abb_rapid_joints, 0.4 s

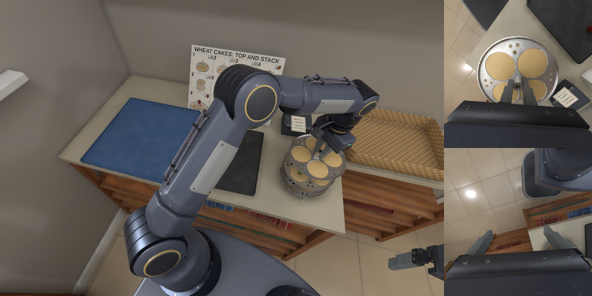R joints 8 -20 -3 126 -22 71 -4, 243 -315 266, 0 0 -100, 0 100 0, 110. L joints -31 58 5 62 -22 73 3, 525 -80 190, 0 0 -100, 64 77 0, 19. Torso joints 515. Base. Head 27 54. Camera 37 32 739, 52 27 -81, 45 -89 0
T_ROB_R: MoveAbsJ [7.8,-19.7,-2.6,126.1,-21.8,71.2,-3.6], vmax, fine, tool0;
T_ROB_R: g_MoveTo 110.0;
T_ROB_L: MoveAbsJ [-31.3,57.8,4.6,62.4,-21.6,72.7,3.2], vmax, fine, tool0;
T_ROB_L: g_MoveTo 19.2;
Set_torso [515.1];
Set_base [0.0,0.0,0.0];
Set_head [27.0,54.0];

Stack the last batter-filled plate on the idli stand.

T_ROB_L: MoveAbsJ [-31.0,58.5,4.5,62.7,-21.7,71.6,3.2], vmax, fine, tool0;
T_ROB_L: g_MoveTo 10.9;
